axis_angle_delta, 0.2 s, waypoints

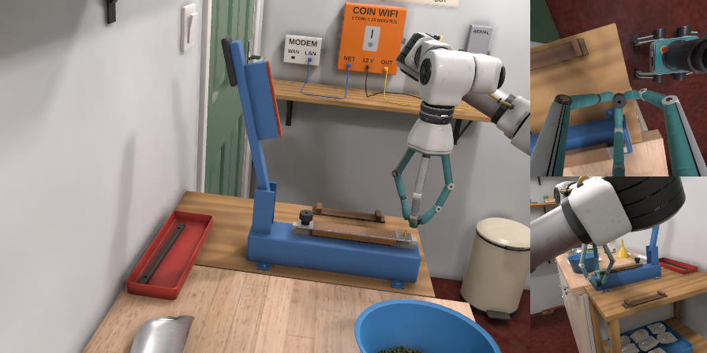R 398 41 65, 0 0 -100, -81 58 0, 19, tips 0 -16 199, 14 8 199, -14 8 199. Camera 439 1080 545, 23 -89 -39, -96 -28 8

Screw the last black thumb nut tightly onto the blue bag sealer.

position: 0.2 0.6 2.3; rotation: 0.00 0.00 1.00 33.0; gripper: 0.4; thumb: 0.0 0.6 -0.2; index: -1.2 -0.7 -0.5; middle: 1.1 -0.5 -0.4
